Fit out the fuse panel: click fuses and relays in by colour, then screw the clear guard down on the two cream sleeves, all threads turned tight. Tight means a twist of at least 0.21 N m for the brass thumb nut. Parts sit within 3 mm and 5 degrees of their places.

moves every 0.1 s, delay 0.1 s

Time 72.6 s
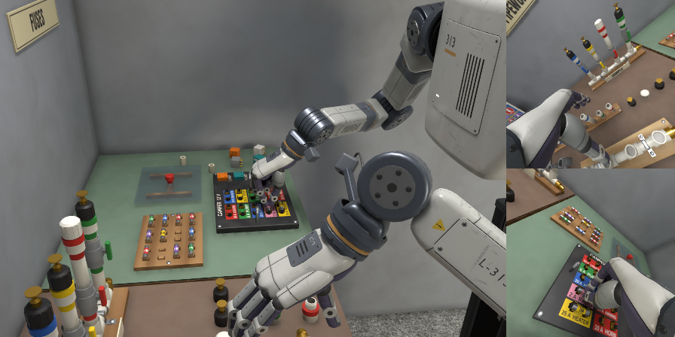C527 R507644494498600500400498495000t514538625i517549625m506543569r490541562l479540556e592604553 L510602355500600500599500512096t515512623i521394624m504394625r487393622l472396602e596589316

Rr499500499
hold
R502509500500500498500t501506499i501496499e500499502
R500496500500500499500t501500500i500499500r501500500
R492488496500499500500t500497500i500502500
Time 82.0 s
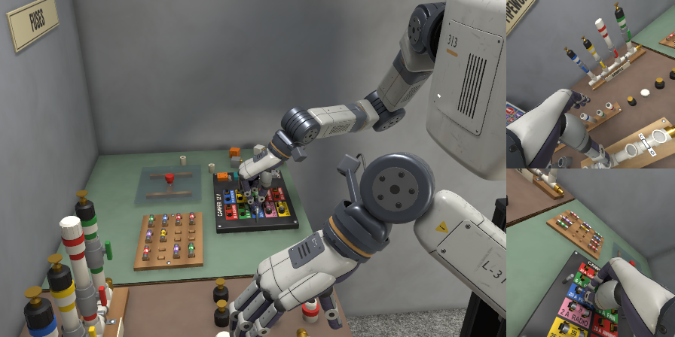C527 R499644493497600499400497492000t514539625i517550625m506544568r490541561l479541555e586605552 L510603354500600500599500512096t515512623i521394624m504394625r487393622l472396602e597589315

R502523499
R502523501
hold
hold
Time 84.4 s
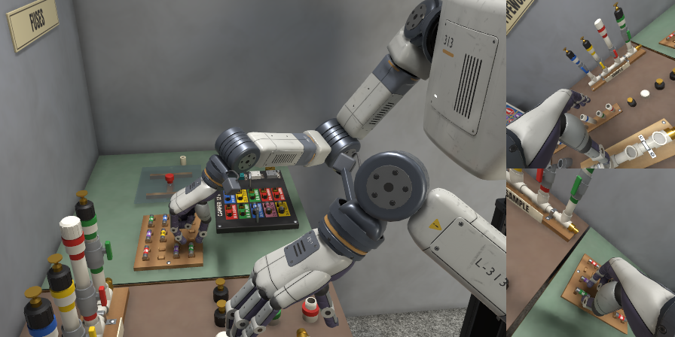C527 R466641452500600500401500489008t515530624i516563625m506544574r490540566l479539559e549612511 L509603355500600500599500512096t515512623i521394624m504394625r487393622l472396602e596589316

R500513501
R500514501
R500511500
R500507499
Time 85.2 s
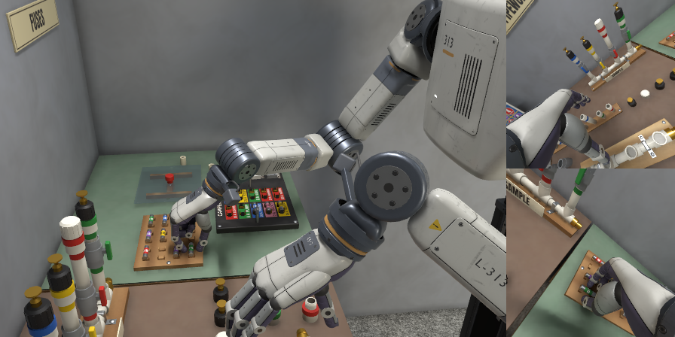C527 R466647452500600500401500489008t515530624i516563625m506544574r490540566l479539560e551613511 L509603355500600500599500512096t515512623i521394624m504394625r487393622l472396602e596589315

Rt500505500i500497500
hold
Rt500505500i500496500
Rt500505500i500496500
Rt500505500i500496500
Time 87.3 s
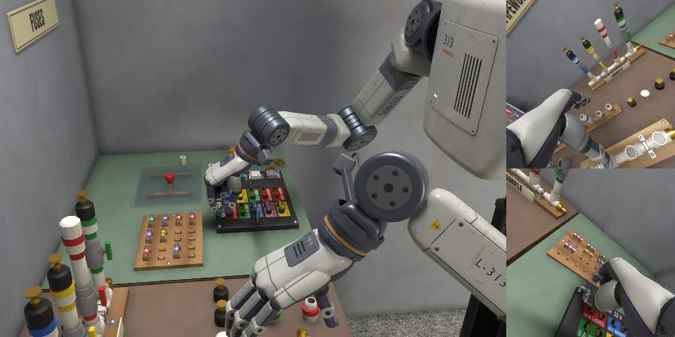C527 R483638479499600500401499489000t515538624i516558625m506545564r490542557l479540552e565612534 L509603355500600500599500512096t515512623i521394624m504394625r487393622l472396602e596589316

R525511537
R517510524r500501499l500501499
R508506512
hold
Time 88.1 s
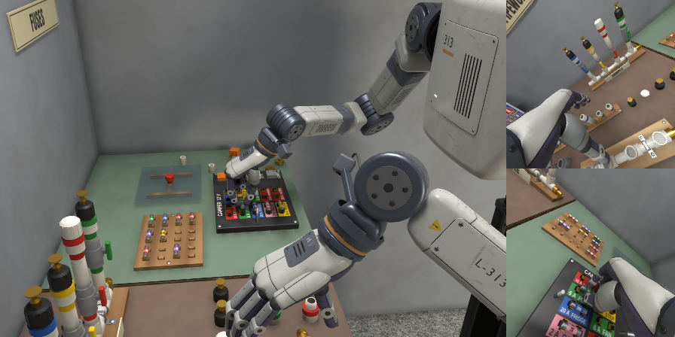C527 R492642492500600500401500489000t515538624i516558625m506545563r490543556l478542551e579606549 L509603355500600500599500512096t515512623i521394624m504394625r487393622l472396602e596589315

R502508500
R500505499t501507498i501492497
Rt500502499i500497499
R500501500t500499500i500501500
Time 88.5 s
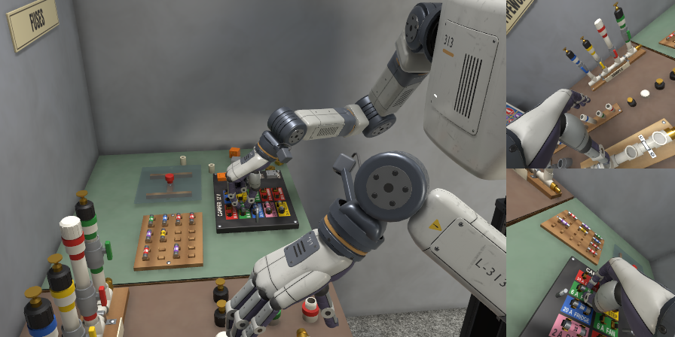C527 R492644492500600500400500492000t515538624i516558625m506545563r490543556l478542551e580608548 L509603355500600500599500512096t515512623i521394624m504394625r487393622l472396602e596589316

Rt500497500i500503500
hold
hold
R500499500
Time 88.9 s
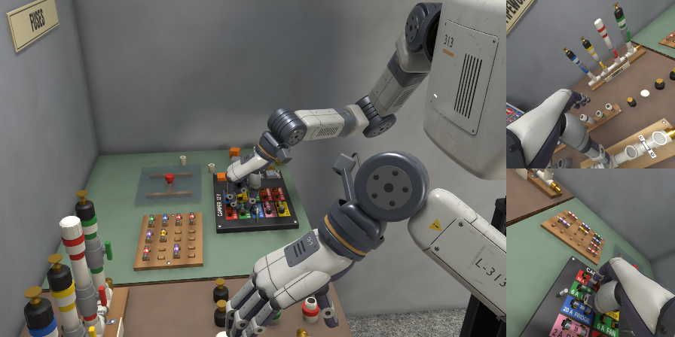C527 R493645492500600500400500492003t515535624i516561625m506545563r490543556l478542551e580608547 L509603355500600500599500512096t515512623i521394624m504394625r487393622l472396602e596589316

R499493500
R498487501501500500500t500503501i500496501m500498512r500497510l501497509
R498488501
R499494500t500504500i500495500
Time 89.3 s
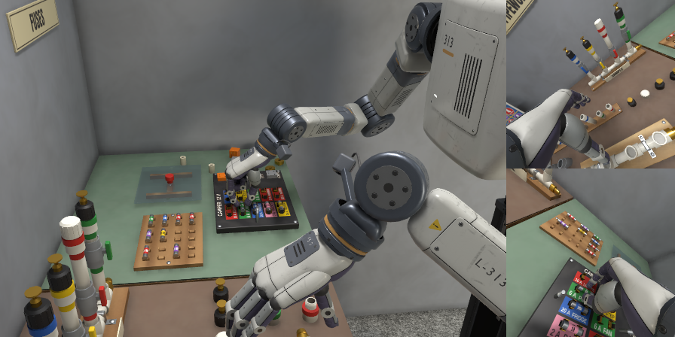C527 R492642492500600500400500492001t515536624i516560626m507543568r490540561l478539555e579607548 L509603355500600500599500512096t515512623i521394624m504394625r487393622l472396602e596589316

Rt500505500i501492499
Rt500505500
R500505500t500504500i501494500
R500509500t501504499i501496499m500500499
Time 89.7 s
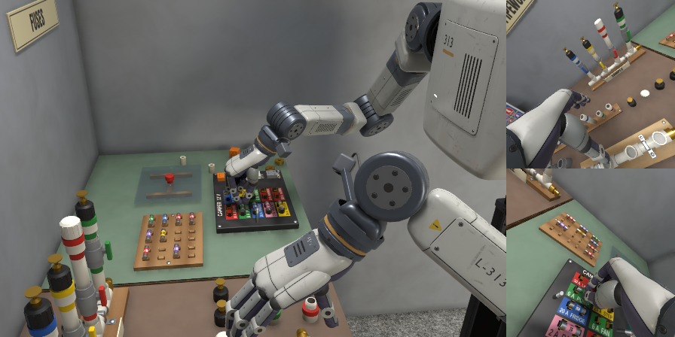C527 R492641492500600501400500492000t515540625i516553626m506543574r490540566l479539560e579607548 L509603355500600500599500512096t515512623i521394624m504394625r487393622l472396602e596589316

R500513500t501509497i501491497m500500498r500501498l500501498
R501514500m500500497r500500497l501500497
R501517500m500500497l501500497
R501519500m500500497r500500497l501500497
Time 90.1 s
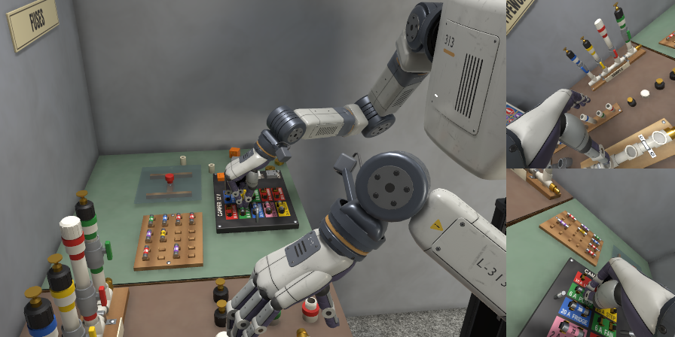C527 R492644492499600500400499492000t514539625i517550625m506543572r490540563l479539558e580608547 L510603355500600500599500512096t515512623i521394624m504394625r487393622l472396602e596589316

R502519501500500498500i501494498m500500497
R502519501m500500497r500501498
R502519501l500501499
Rm500501498r500501499
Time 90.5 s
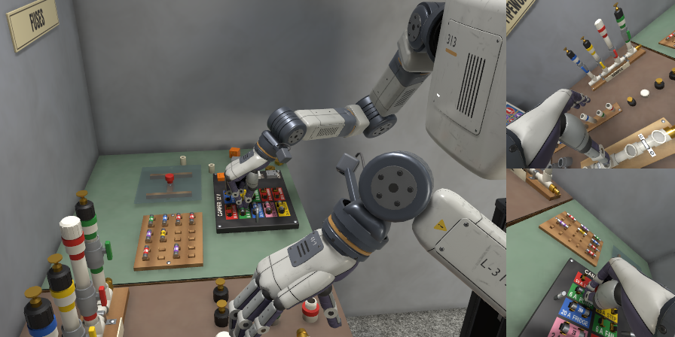C527 R491644492498600500400498492000t514538625i517549625m506543568r490540561l479539555e580608547 L510603354500600500599500512096t515512623i521394624m504394625r487393622l472396602e597589316

hold
R502511501t502509497i501496498m500501500
R500497500500500499500t501502498i499503500m500500503r500500502l500500502
R490488497500499500500t501494499i499511500m500500506
R474484492t501492500i498517502m500500506
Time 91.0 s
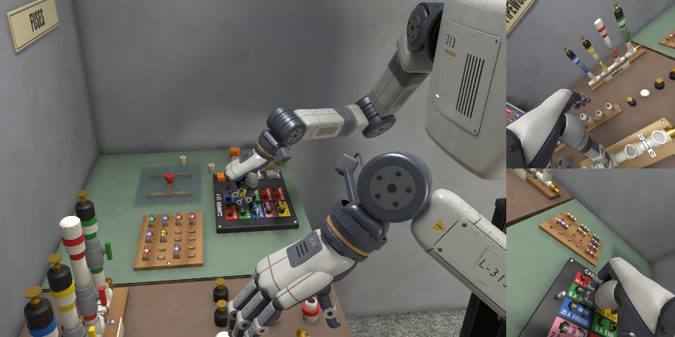C527 R492643492499600500400499492000t514539625i517550625m506544568r490541561l479540555e579608547 L510603355500600500599500512096t515512623i521394624m504394625r487393622l472396602e596589316

R457486487500499500500t500492500i498512499m500500504r500500502l500500502
R443493483500498499500r500500502
R439501482500498499500i500501499r500500502l500500502
R446509485500498499500r500500502
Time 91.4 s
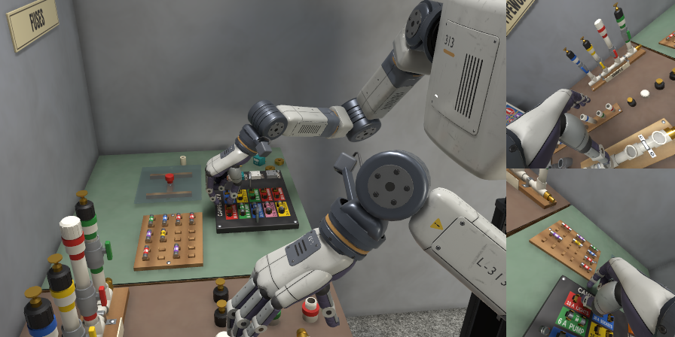C527 R478639488499600500400499490008t515531624i515563625m507544574r490541563l478540558e566609540 L510602355500600500599500512096t515512623i521394624m504394625r487393622l472396602e596589315

R464510490
R483506495l501499501
Rr500499501
R501501500
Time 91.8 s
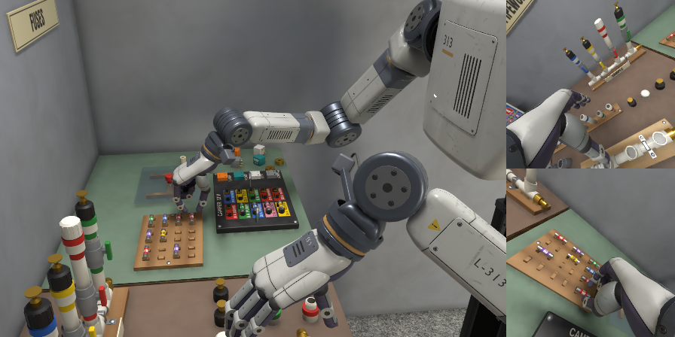C527 R462641483501600500401501488009t515530624i515564625m507544574r490541565l478540559e554608531 L509603355500600500599500512096t515512623i521394624m504394625r487393622l472396602e596589316

hold
hold
hold
R500505501
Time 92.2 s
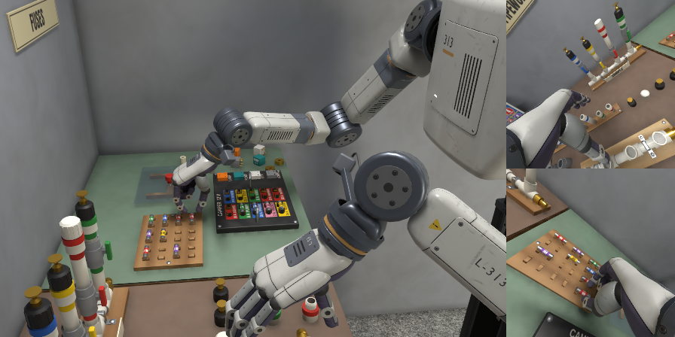C527 R462642483500600500401500488009t515530624i515564625m507544574r490540566l479539560e555608531 L509603355500600500599500512096t515512623i521394624m504394625r487393622l472396602e596589316

R500509501e501500502
R500513501
R500512500
R500510500
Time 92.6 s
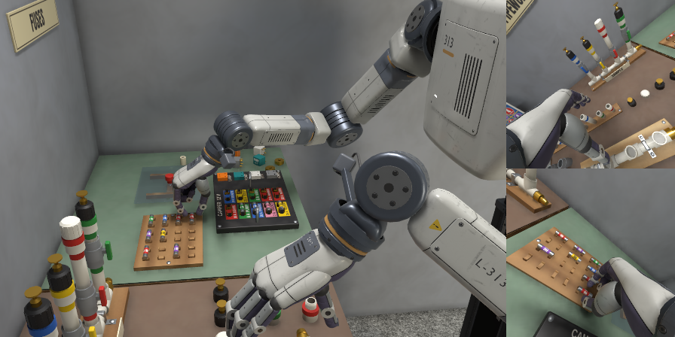C527 R462644483500600500401500488009t515530624i515564625m507544574r490540566l479539560e555608532 L509603355500600500599500512096t515512623i521394624m504394625r487393622l472396602e596589316

R500505500
hold
R500501500
Rt500504500i500496500
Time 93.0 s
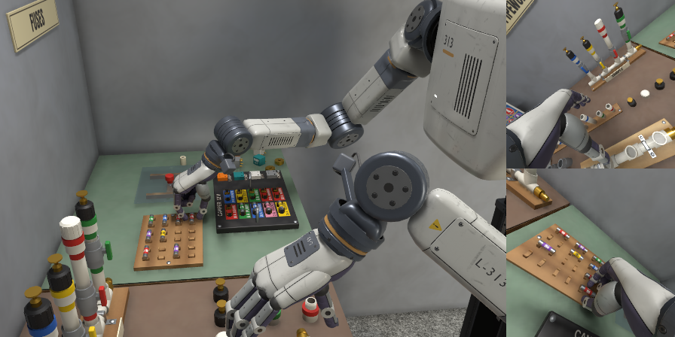C527 R462647483500600500401500488009t515530624i515564625m507544574r490540566l479539560e556609531 L509603355500600500599500512096t515512623i521394624m504394625r487393622l472396602e596589315

hold
Rt500504500
Rt500504500i500496500
Ri500496500
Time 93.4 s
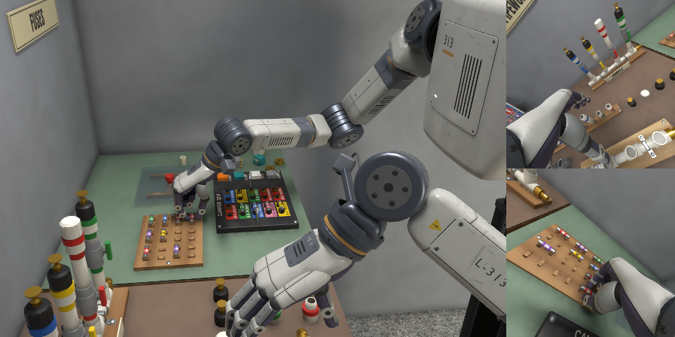C527 R462647483500600500401500488003t515534624i516560625m507544574r490540566l479539560e556609531 L509603355500600500599500512096t515512623i521394624m504394625r487393622l472396602e596589315

Rt500504500i500496500
Rt500501500i500499500
Rt501505498i501495498m500500499r500500499l500500499
Rt501509497i502491497m500500497r500500497l500500497
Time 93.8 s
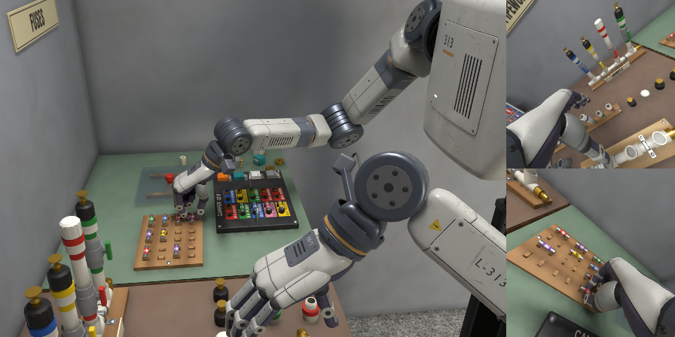C527 R462647483500600500401500488001t515535625i516558626m507544574r490540566l479539560e556609531 L509603355500600500599500512096t515512623i521394624m504394625r487393622l472396602e596589315

Rt501511496i502489496l501500497
R500497500m500500497r500500497
R500491500m500500497r500500497l501501497
R505483502m500500497
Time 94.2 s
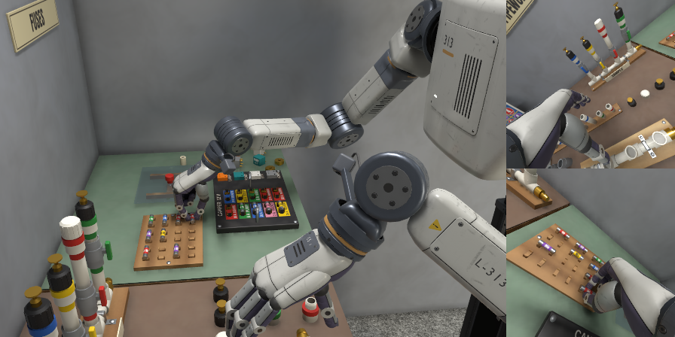C527 R462647483500600500401500488000t515537624i516557625m507544571r490540563l479539557e556609531 L509603355500600500599500512096t515512623i521394624m504394625r487393622l472396602e596589316

R515478506m500500497r500500497
R531480511m500500497r500500497l500500498
R546487516
R550499517m500500497r500501497l500500498
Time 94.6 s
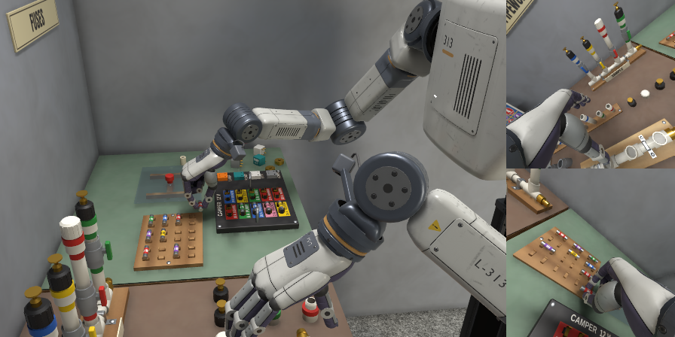C527 R470639486500600500401500489000t515537624i516557625m507544567r490540559l479540554e558608536 L509603355500600500599500512096t515512623i521394624m504394625r487393622l472396602e596589315

R543509514
R527513509
R512509504m500501498r499501499l500501499
hold
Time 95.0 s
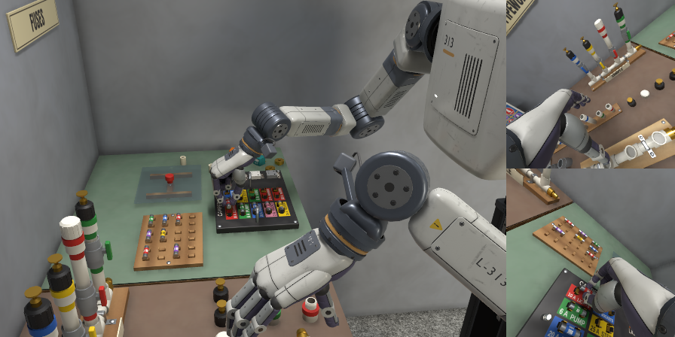C527 R484642491500600500401500489000t515537624i516557625m507544565r490541557l479540552e572607545 L509603355500600500599500512096t515512623i521394624m504394625r487393622l472396602e596589315

hold
R500500500t502510497r500502499l500501499
R500500500500501500500
R500503500500502500500
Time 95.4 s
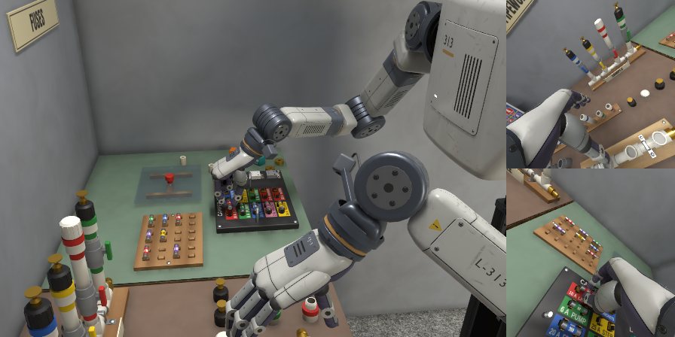C527 R484642491500600500401500489000t515537624i516557625m507545563r490542556l478541551e573607545 L509603355500600500599500512096t515512623i521394624m504394625r487393622l472396602e596589315

R500506500500503500500
R500507500500503500500
R500505500t501508498i501492498
R500503500t500503499i500497499
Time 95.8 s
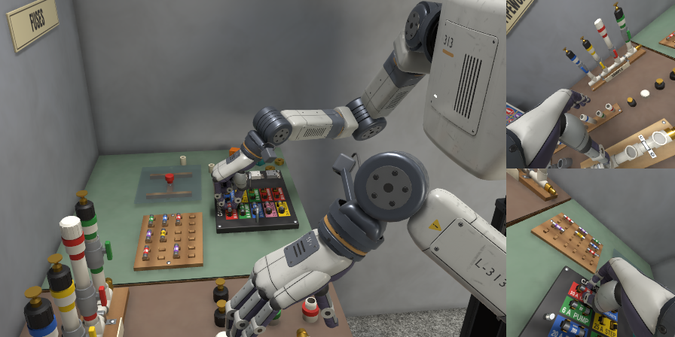C527 R484644491500600500400500492000t515537624i516557625m507545563r490543556l478542551e573608544 L509603355500600500599500512096t515512623i521394624m504394625r487393622l472396602e596589316

Rt500499500i500501500
Rt500496500i500503500
hold
hold
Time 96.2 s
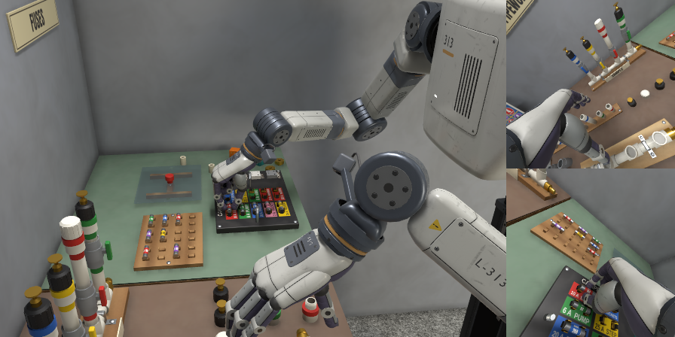C527 R484644491500600500400500492003t515534624i516560626m507545563r490543556l478542551e574609544 L509603355500600500599500512096t515512623i521394624m504394625r487393622l472396602e596589316

Rm500500501
Rt500499500i499501500m500501503r500499502l500499501
R500498500m500498506r500498506l501498505
R500492501m500496506r500498505l500498504
R499487501i500501500m499498506r500497505l501499506
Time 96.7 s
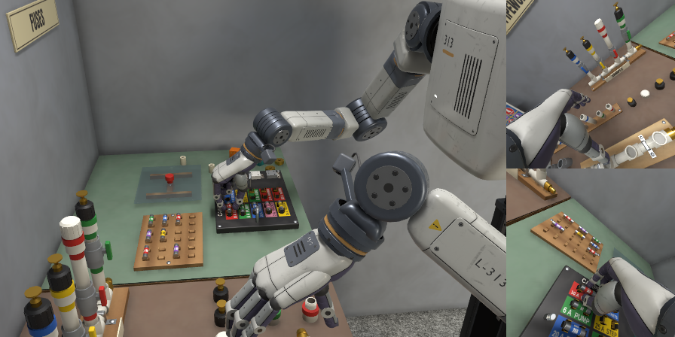C527 R484644491500600500400500492006t515533624i515561626m507545566r490542558l478541552e574609544 L509603355500600500599500512096t515512623i521394624m504394625r487393622l472396602e596589316

R499488501m499500505r500498503
Rr500499503l501500504
Rl500500502
Rt500503501i501494500m500500502r500501503
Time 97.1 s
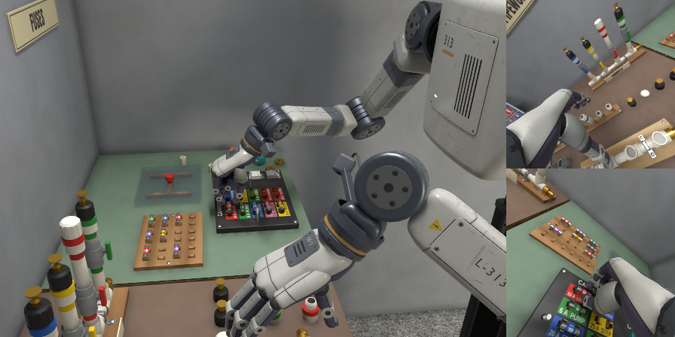C527 R484641491500600500400500492005t515532624i516562626m506543573r490539563l479540558e573608545 L509603355500600500599500512096t515512623i521394624m504394625r487393622l472396602e596589316

Rr500501502
Rt500504500i501494500
Rt500506500i500494500
Rt500506500i500494500
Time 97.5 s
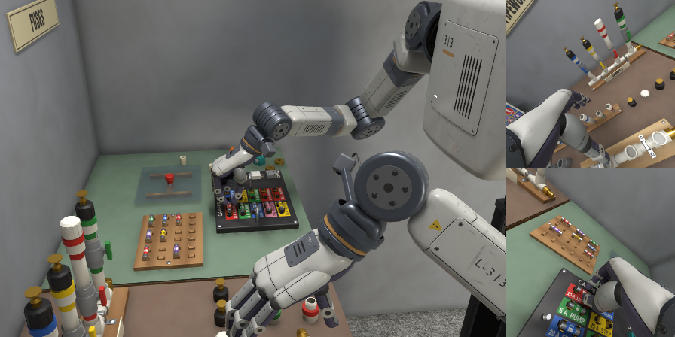C527 R484641491500600500400500492000t515535625i516557626m506543575r490540566l478539559e573608545 L509603355500600500599500512096t515512623i521394624m504394625r487393622l472396602e596589316

hold
R500501500t500502499i501496499
R500505500t500506498i501492498m500500498r500500499
R500510500t501510496i502488496m500500497r500500497l500500497
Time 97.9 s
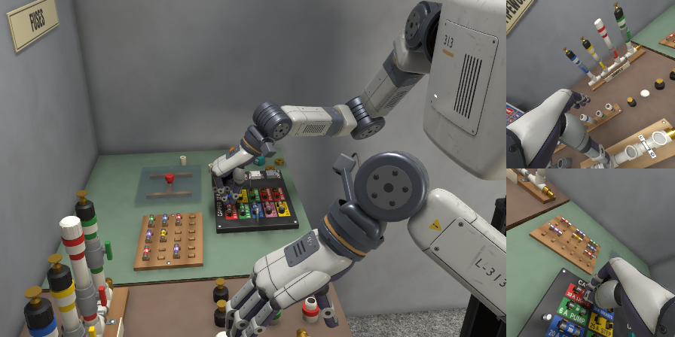C527 R484641491500600500400500492000t515540625i516553626m506543575r490540566l478539559e573608545 L509603355500600500599500512096t515512623i521394624m504394625r487393622l472396602e596589316

R500512500t501509497i502491497m500500497l501500497
R501514500t500506498i501495498m500500497r500500497
R502517500t501508498i501494498m500500497r500500497l500501498
R502520500t501509497i501492497m500500497
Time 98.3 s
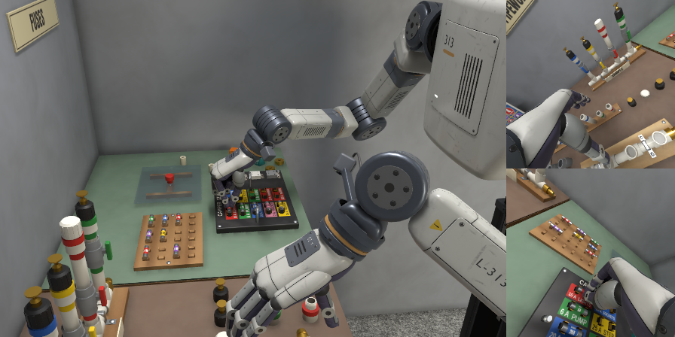C527 R484643491499600500400499492000t515540624i517550625m506543571r490540563l479540556e573608544 L510603355500600500599500512096t515512623i521394624m504394625r487393622l472396602e596589316

R502519500r500501498
R502519500501500498500t501510497m500501498l500500499
hold
hold
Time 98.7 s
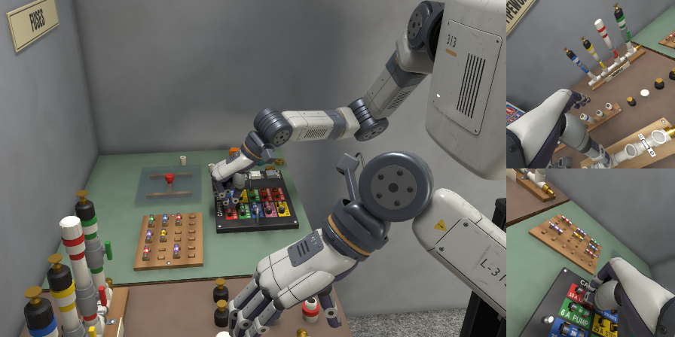C527 R483644491498600500400498492000t515538625i517548625m506543568r490541560l478541555e574609544 L510602355500600500599500512096t515512623i521394624m504394625r487393622l472396602e596589316

R502504500500500499500
R498491500500500500500t501506498i500499499m500500501r500500501l501500501
R483490495t501498500i499508501m500499505r500500502l500500502e483498496
R465492490500499500500t501492499i498515501m500500506l500500503
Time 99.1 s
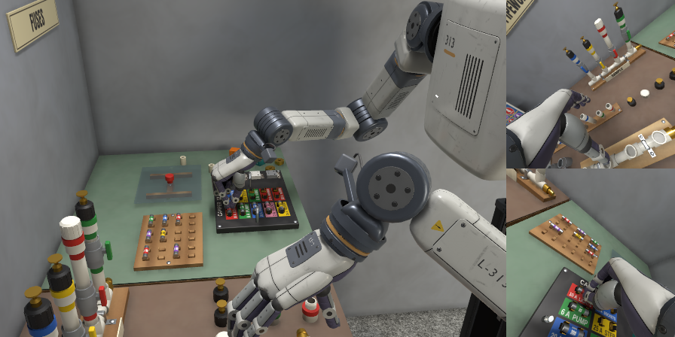C527 R483643491498600500400498492000t515538625i517549625m506544567r490541560l478540554e573609544 L509603355500600500599500512096t515512623i521394624m504394625r487393622l472396602e596589316

R449498485500498499500t500492500i497517502m500500505r500500502l500500503
R440500483500498499500i499510499m500500503r500500502
R442501484500498499500
R454501487r500500502l500499501
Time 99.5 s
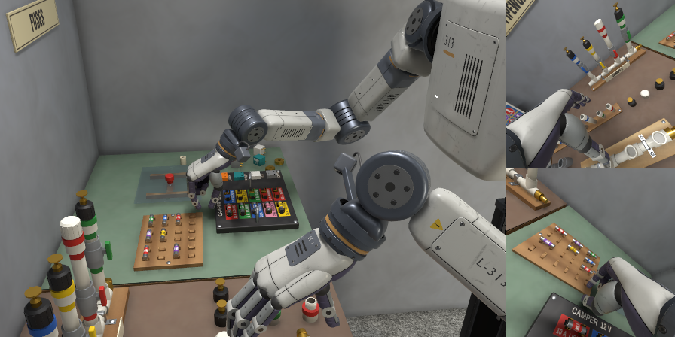C527 R467641486499600500400499491008t515531624i515563626m506544574r490541563l478540558e558608536 L510602355500600500599500512096t515512623i521394624m504394625r487393622l472396602e596589315

R473499492500499500500
Rr500500502
Rr500499501l501500501
Rl501500501
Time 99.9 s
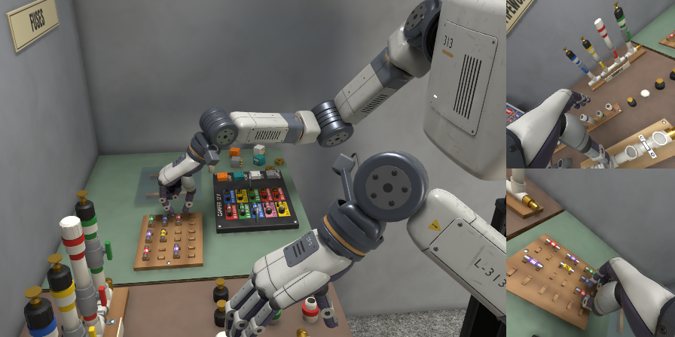C527 R454641482500600500401500489009t515530625i516563625m506544575r490541565l478539559e549606528 L509603355500600500599500512096t515512623i521394624m504394625r487393622l472396602e596589315

hold
R499501500
hold
R500506500
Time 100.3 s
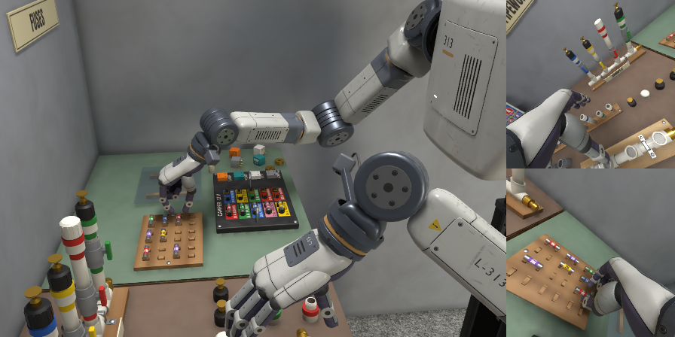C527 R454641483500600500401500489009t515529625i516563625m506544575r490540566l479539560e549606528 L509603355500600500599500512096t515512623i521394624m504394625r487393622l472396602e596589315

R500510499
R500514499
R499512499
R500510500
